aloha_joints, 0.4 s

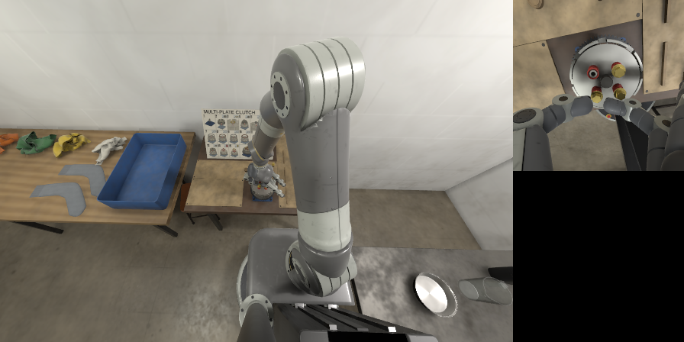R joints -26 25 -3 131 -3 27 117, 421 153 115, 0 0 -100, -24 -97 0, 13, tips 0 -20 158, 30 115 165, 0 17 160, -30 119 162. Torso joints 844. Camera 10 159 874, 55 1 -84, 3 -100 0
[-0.457, 0.440, -0.061, 2.294, -0.058, 0.475, 2.033, 0.09, 0.000, -0.020, 0.158, 0.030, 0.115, 0.165, 0.000, 0.017, 0.160, -0.030, 0.119, 0.162, 0.844]

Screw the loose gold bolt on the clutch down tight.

[-0.246, 0.449, 0.173, 2.292, -0.320, 0.476, 1.362, 0.08, 0.000, -0.019, 0.158, 0.030, 0.125, 0.157, 0.000, 0.017, 0.160, -0.030, 0.123, 0.158, 0.844]
